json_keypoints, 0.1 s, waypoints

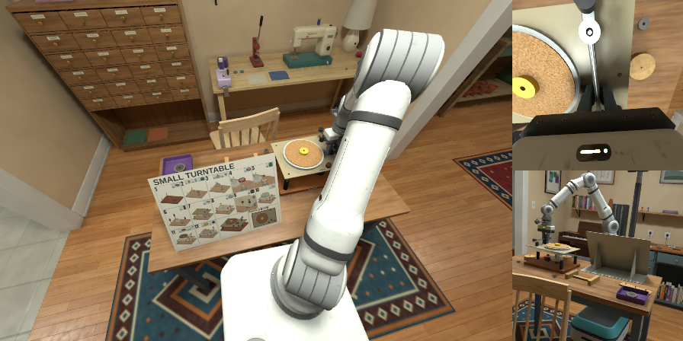R 508 -290 951, 0 0 -100, 5 -100 1, 18. Base. Head -11 51. Camera -1 136 1546, 61 -11 -78, -18 -98 0
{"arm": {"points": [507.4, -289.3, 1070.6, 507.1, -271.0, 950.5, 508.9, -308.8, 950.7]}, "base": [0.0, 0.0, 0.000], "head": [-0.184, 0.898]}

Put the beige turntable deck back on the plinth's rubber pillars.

{"arm": {"points": [507.0, -291.2, 1062.5, 507.5, -274.8, 942.8, 508.9, -303.6, 942.3]}, "base": [0.4, -0.1, 0.001], "head": [-0.181, 0.899]}
